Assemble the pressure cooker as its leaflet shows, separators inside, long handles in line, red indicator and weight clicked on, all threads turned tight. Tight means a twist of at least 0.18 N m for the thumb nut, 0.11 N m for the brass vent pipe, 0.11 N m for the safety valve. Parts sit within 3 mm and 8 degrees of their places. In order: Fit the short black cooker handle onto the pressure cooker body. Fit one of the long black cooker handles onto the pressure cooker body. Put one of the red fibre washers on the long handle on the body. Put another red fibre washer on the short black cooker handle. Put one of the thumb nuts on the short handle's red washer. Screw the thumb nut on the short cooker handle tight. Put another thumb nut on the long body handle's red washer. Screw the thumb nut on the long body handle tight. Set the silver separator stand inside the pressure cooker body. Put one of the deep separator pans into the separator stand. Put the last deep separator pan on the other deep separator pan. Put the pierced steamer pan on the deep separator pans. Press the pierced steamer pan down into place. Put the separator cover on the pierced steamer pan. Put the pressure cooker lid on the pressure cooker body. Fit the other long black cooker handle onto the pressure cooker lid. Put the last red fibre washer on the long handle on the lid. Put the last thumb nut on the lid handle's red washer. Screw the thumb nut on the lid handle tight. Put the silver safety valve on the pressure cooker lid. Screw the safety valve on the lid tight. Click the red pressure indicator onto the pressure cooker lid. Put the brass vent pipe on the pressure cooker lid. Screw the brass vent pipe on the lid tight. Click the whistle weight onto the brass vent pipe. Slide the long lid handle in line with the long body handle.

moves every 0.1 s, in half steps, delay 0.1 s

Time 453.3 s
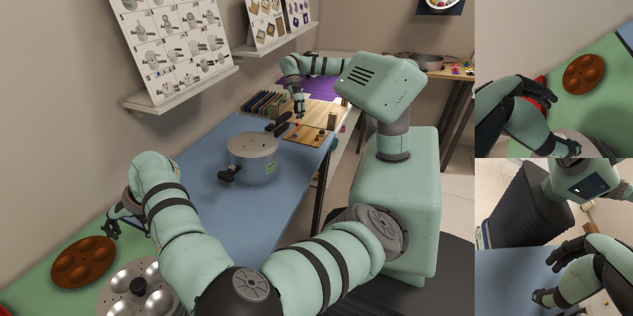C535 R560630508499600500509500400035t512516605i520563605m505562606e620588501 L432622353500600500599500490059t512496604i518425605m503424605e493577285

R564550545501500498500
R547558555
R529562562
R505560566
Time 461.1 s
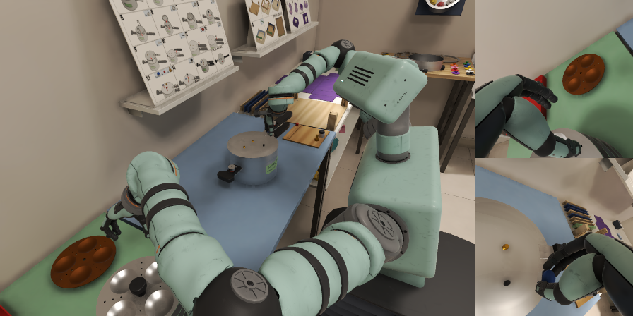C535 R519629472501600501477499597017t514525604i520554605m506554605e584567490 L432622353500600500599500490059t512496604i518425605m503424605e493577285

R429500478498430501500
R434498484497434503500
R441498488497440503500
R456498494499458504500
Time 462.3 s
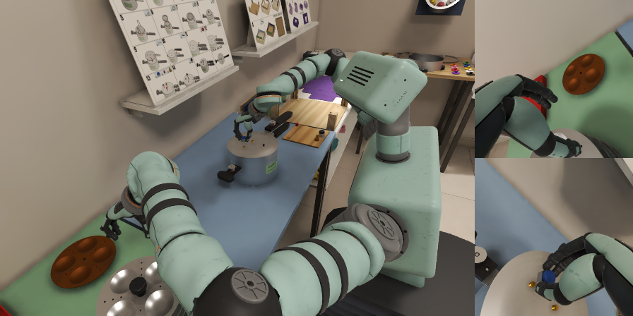C535 R498630466500600500420500560017t514525604i521553605m505554605e580574492 L432622353500600500599500490059t512496604i518425605m503424605e493577285

R504524501
R504524501
R502514501
R500506500
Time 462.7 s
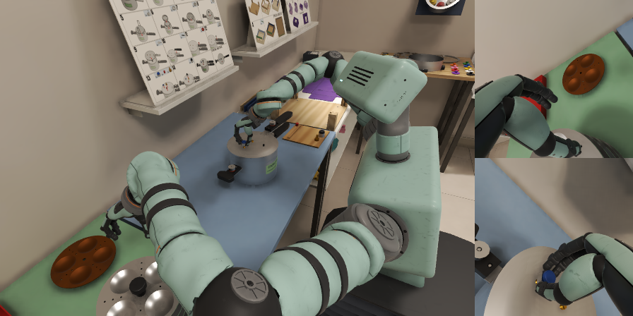C535 R498635467500600500420500560017t514525604i520554605m505554605e579576493 L432622353500600500599500490059t512496604i518425605m503424605e493577285

hold
hold
R504498499
R504500499
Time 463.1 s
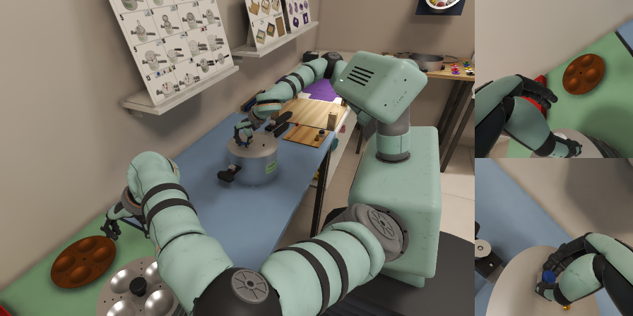C535 R498636466500600500420500560017t514524604i520553605m505554605e579576493 L432622353500600500599500490059t512496604i518425605m503424605e493577285

hold
R504498501
hold
R504498501
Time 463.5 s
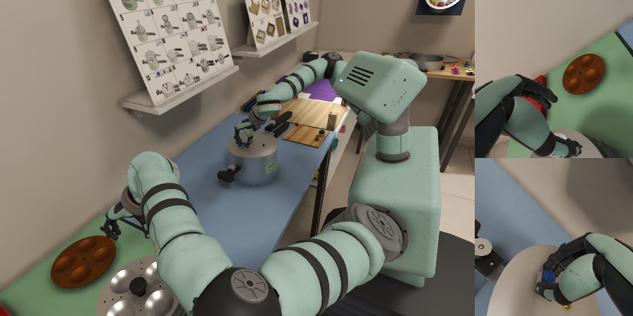C535 R498636466500600500420500560017t514524604i520553605m505554605e579576493 L432622353500600500599500490059t512496604i518425605m503424605e493577285

R503498503
hold
R502500501
Rt499509498i499496499
Rt499507498i499497499
Rt499509498i499496499
Rt499510498m500495499
Rt499511497i499495499
R504500501500506500500
R502500501498544499500m500495498
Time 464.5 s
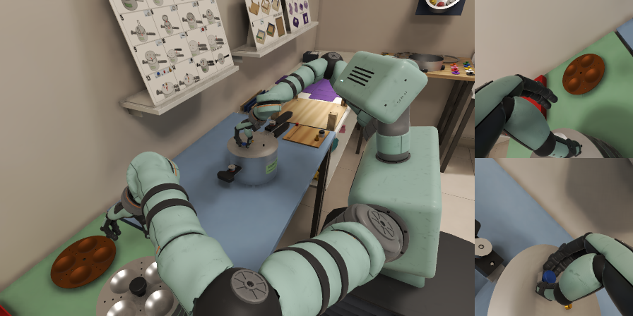C535 R498636466500600500420500561016t513525604i520553605m505554605e578576493 L432622353500600500599500490059t512496604i518425605m503424605e493577285

R501500502500582500500t500511497
R499502502501598498500
R499500502501602498500
R501500502502604501500
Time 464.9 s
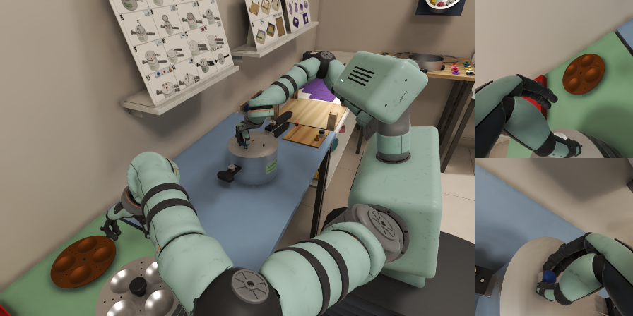C535 R497636466500600499469501595016t512524604i520552605m505554605e564572482 L432622352500600500599500490059t512496604i518425605m503424605e493577285

R501500502502604501500
R501500502501602498500
R501500502501602498500e449524459
R502500501502602501500t503512497
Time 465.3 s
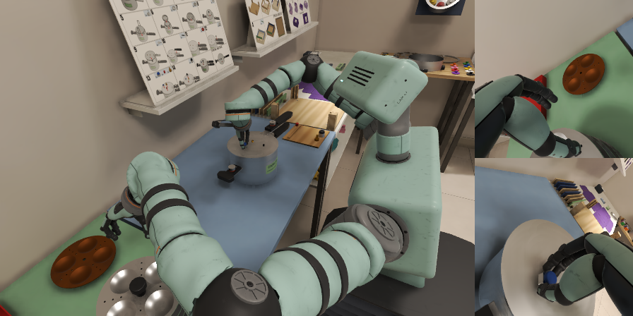C535 R497636467500600499554501584016t511524604i520552605m505555605e552574472 L432622352500600500599500490059t512496604i518425605m503424605e493577285

R502500501502602501500
R503500503500602500500
R503500503500602500500e472526480
R503500503500602500500t504511497m500493498
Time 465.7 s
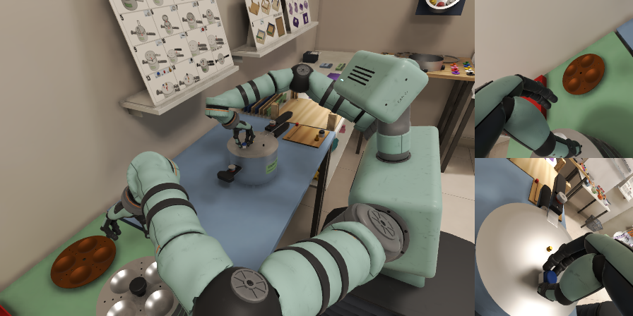C535 R497636467500600500595500532016t511525604i520553605m505555605e546579467 L432622353500600500599500490059t512496604i518425605m503424605e493577285

R504500501500602500500e491532510
R504500501500602500500
R503500503500602500500
R505500504498602499500
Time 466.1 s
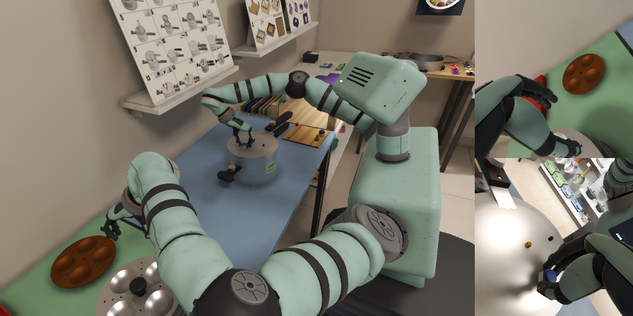C535 R498637467500600501590501456016t513526604i520554606m505556606e548587474 L432622352500600500599500490059t512496604i518425605m503424605e493578285

R506500502498602499500t502508497i499492497
R506500502500602500500
R506500502500604500500
R506498502498604501500
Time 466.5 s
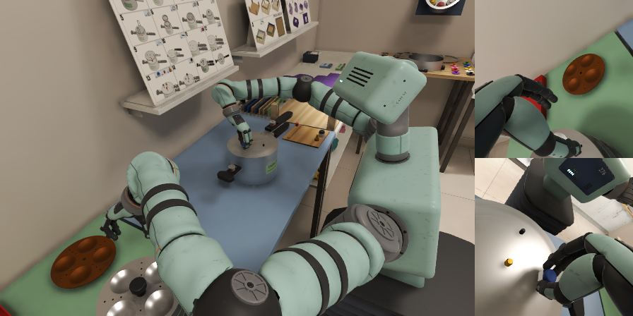C535 R498637467500600501534501406016t514526604i521554605m505555606e561597490 L432622352500600500599500490059t512496604i518425605m503424605e493578285

R506496502498598501500
R503496503498562501500t501510498i498494499
hold
hold
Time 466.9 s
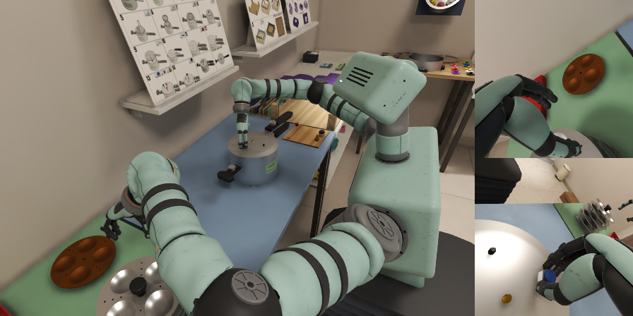C535 R498637467500600500478500402016t514526604i520554605m505555606e572601497 L432621353500600500599500490059t512496604i518425605m503424605e493578285

hold
R504498501t500507498i499495498m501495498
Rt500502499i500498499m500498499
Rt500499500i500501500m500501500
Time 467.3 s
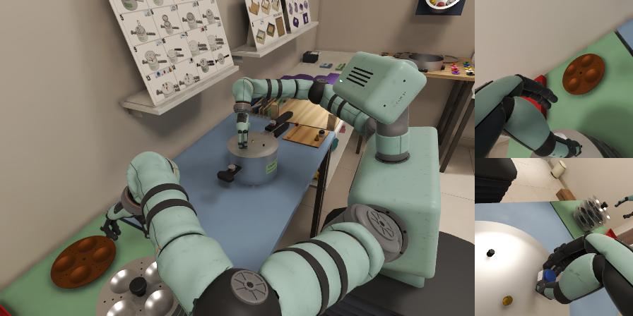C535 R498637467500600500478500402017t514525604i520555605m505556606e573601498 L432622353500600500599500490059t512496604i518425605m503424605e493578285

Rt500499500i500502500
Rt500498500i500502500m500502500
Rt500498500i500502500
R502496501500494500500t500497500i500502500m500502500
R502490501500454500500t500493500i499507500m500507499
R502484499500414500500t499494500i499507500m501507499
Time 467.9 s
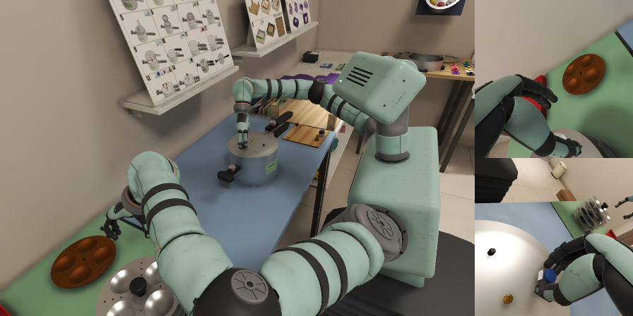C535 R498636468500600500485500401023t514522604i521558605m504559606e569600496 L432622353500600500599500490059t512496604i518425605m503424605e493578285

R501480496500396500500t499495500i500504500
R501480496502392501500i500501500m501501500
R501484496502394501500m500499500
R501490496500394500500
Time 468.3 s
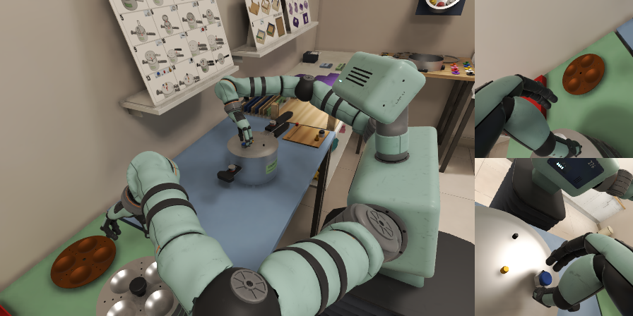C535 R498633468500600500567500426034t513517604i520563606m505564605e553589480 L432622353500600500599500490059t512496604i518425605m503424605e493578285

R503494497501392502500m500499500
R502496499501392502500
R504498499502392501500
R506496502504392501500
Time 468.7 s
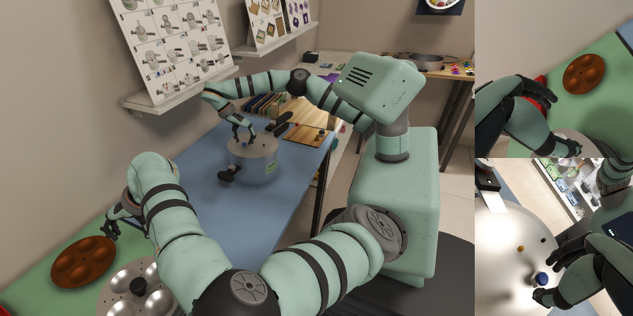C535 R498633467499600499599501488034t513517604i520563606m505563605e546578466 L432622352500600500599500490059t512496604i518425605m503424605e493578285

R506496502504392501500
R504498501502394501500
R504498501500394500500
R504496501500394500500
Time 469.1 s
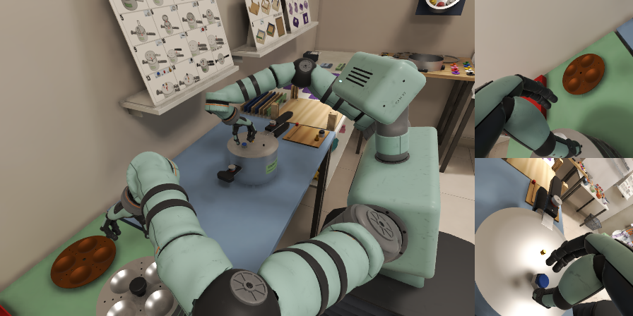C535 R498633467500600500576501565034t513517604i520563606m505563605e551569466 L432622353500600500599500490059t512496604i518425605m503424605e493578285

R502496501502394501500e542482536
R502498501501396502500
R502504501499396502500
R504510501498396499500
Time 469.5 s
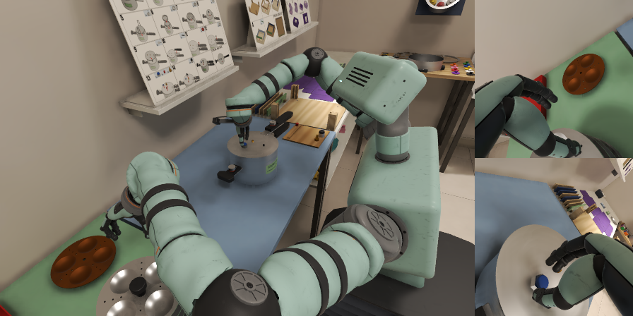C535 R497633467500600500504500600034t513517604i520563605m505563605e563566476 L432622353500600500599500490059t512496604i518425605m503424605e493578285

R504514501498396499500
R502514501498402501500t500502500i500497500m500498500
R504508501499440502500t500504500i500494500m500496500
Rm500496500
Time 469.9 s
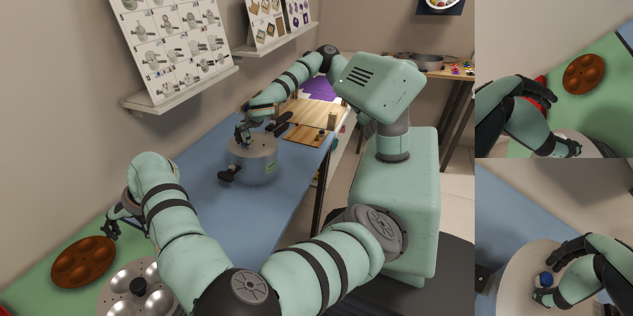C535 R498636467500600501433499574030t513518604i520561606m505561605e575569487 L432622353500600500599500490059t512496604i518425605m503424605e493578285

Rt500504500i500494500m500495500
Rt500503500i500494500m500496500
R502498501498500499500t500503500i500494500m500496500
Rt500504500i500494500m500495500
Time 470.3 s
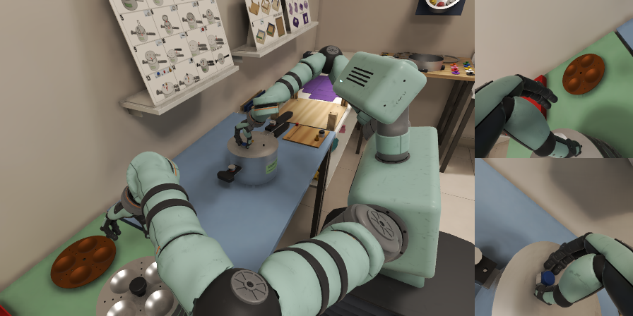C535 R498636467500600500433500574022t513521604i520554606m505557605e575570487 L432622352500600500599500490059t512496604i518425605m503424605e493578285

Rt500499500i500494500
Ri500499499m500495500
Rm500495500
Rt500506499i499496499m500499500
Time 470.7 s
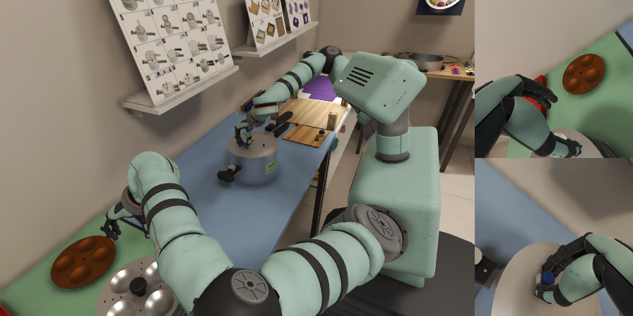C535 R498636467500600500432500574019t513520605i520551606m505552605e575570487 L432622353500600500599500490059t512496604i518425605m503424605e493578285

Rt500512498i499494499m500499499
R504496501500508500500m500499498
R504498501500544500500i499494498m500497498
R502500501500582500500
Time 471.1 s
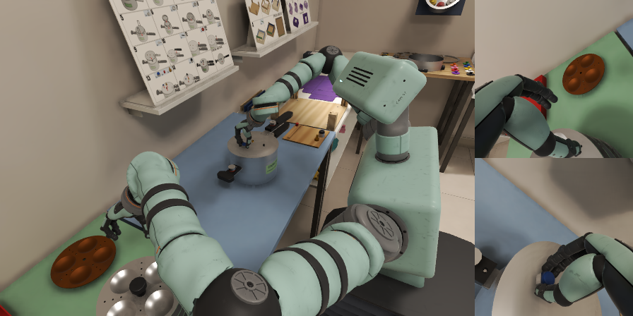C535 R498636467500600500438501579017t513522605i520550606m506553605e572569485 L432622353500600500599500490059t512496604i518425605m503424605e493578285

R502500501502598501500t501509498m499496499
R502500501502600501500t503510498
R502498501500602500500t504512497i499494498m499495498
R504498501501602498500t504513497m500494498
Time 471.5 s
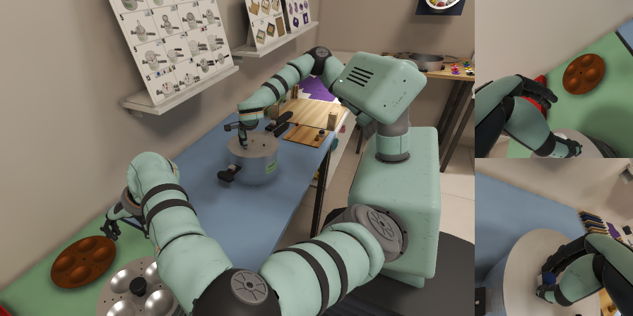C535 R498637467499600500507500600016t511523604i520550605m505553605e558568474 L432622352500600500599500490059t512496604i518425605m503424605e493578285

R502500501501600498500i499493498
R502500499500602500500
R502498499500602500500
R502500501500600500500
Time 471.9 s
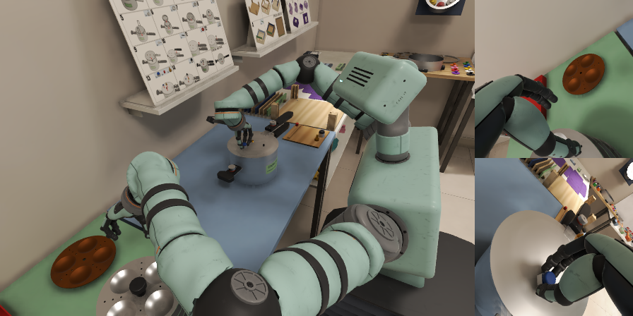C535 R498637467500600500576500566016t512523604i521550606m505553605e549573466 L432622353500600500599500490059t512496604i518425605m503424605e493578285

R502500501500600500500
R502498501500602500500e483548510 Le496498505
R502500501500602500500
R504500501500600500500
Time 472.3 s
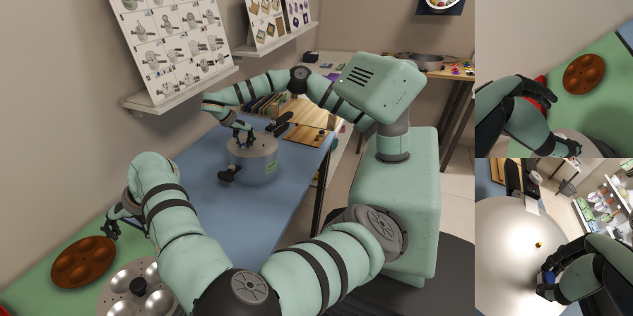C535 R498637467500600500600500493015t512524604i521551606m505554606e546582469 L432622353500600500599500490059t512496604i518425605m503424605e493577285

R504500501500600500500t504511497i498491497m500492497
R504500501498602499500
R504500501498602499500
R503500503499602502500
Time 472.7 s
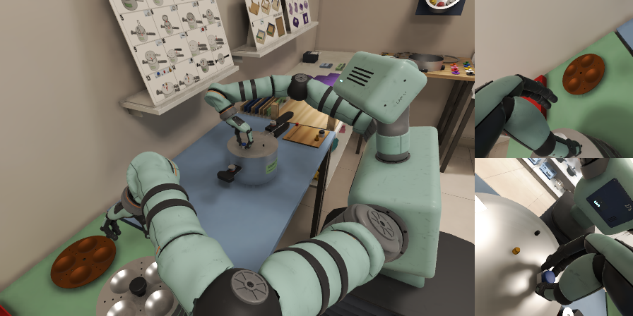C535 R498637467501600501559500420015t514523605i521550606m506553605e554592482 L432622352500600500599500490059t512496604i518425605m503424605e493577285

R503500503499602502500
R503498503498604501500
R503498503499604502500
R503496503499596502500
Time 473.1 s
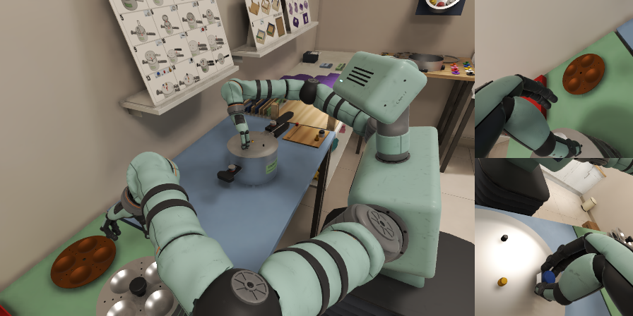C535 R498637467501600501495501400015t514523605i521550606m506553605e570601496 L432622352500600500599500490059t512496604i518425605m503424605e493577285

R503494503497558503500
R503496503497520503500
hold
hold
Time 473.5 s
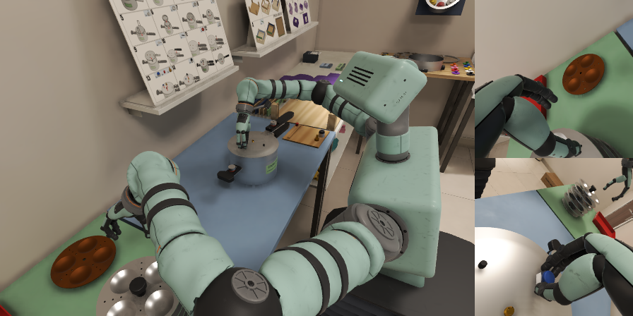C535 R498637467500600500460500408015t514523605i521550606m506553605e576603499 L432622353500600500599500490059t512496604i518425605m503424605e493577285

Rt501510497i498494498m499495498
R504496501t500503499i499498499m500499499
Rt500499500i500501500m500501500
Ri500501500m500501500
Rt500498500i500501500m500502500
Rt500497500i500502500m500502500
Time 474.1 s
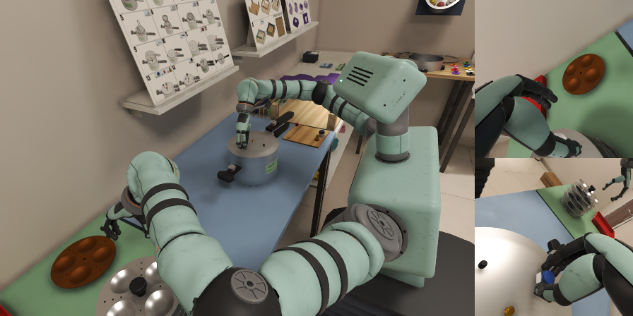C535 R498637467500600500460500408019t514522605i521553606m506555606e576603499 L432622353500600500599500490059t512496604i518425605m503424605e493577285

Rt500497500i500503500m500503500
Rt500498500
Rt500501500i500503500
Ri499503500
R502496499500494500500t499500500i499504499m500502500
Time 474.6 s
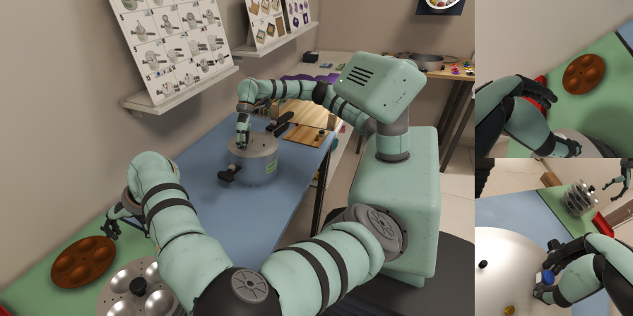C535 R498637467500600500460500408024t514520605i521556606m506557606e576603499 L432622353500600500599500490059t512496604i518425605m503424605e493577285

R502490501500458500500t499496500i499506499m500505500
R504484501500420500500
R502482499500402500500
R501480498502398501500
